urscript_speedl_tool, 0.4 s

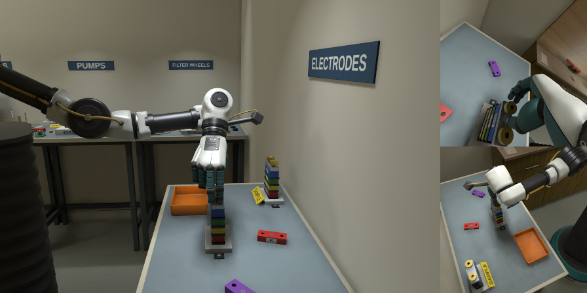R -7 294 666, 1 100 1, -14 1 -99, 29, tips 15 25 124, 24 69 126, 7 69 125, -10 40 66, -21 40 59. Base. Camera 432, 0 26 97, 100 0 0

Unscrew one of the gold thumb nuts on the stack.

speedl(in_tool([0.001, 0.001, 0.000, 0.00, 0.00, -0.04]), a=5)
rq_move(205)
set_thumb([-0.001, 0.002, 0.000])
set_index([-0.002, -0.019, -0.002])
set_middle([-0.002, -0.016, 0.000])
set_ring([0.000, 0.000, 0.000])
set_little([0.000, 0.000, 0.000])
set_base([0.000, 0.000, 0.000])
